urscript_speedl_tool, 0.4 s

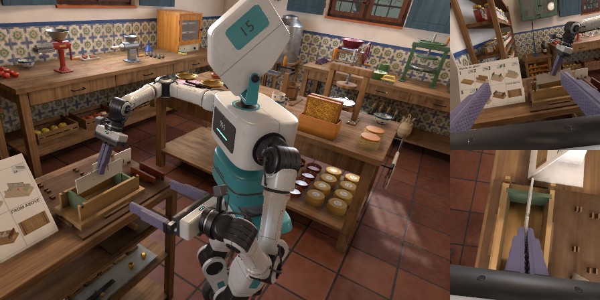R -414 688 1060, -24 90 -35, -83 0 55, 3. L -128 504 680, -82 9 57, 57 2 82, 128. Base. Camera 853, 5 46 89, 99 -10 0

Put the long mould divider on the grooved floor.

speedl(in_tool([-0.008, 0.001, 0.017, 0.00, 0.00, 0.00]), a=5) # right
rq_move(254) # right
speedl(in_tool([0.000, 0.000, 0.000, 0.00, 0.00, 0.00]), a=5) # left
rq_move(0) # left
set_base([0.000, 0.000, 0.000])
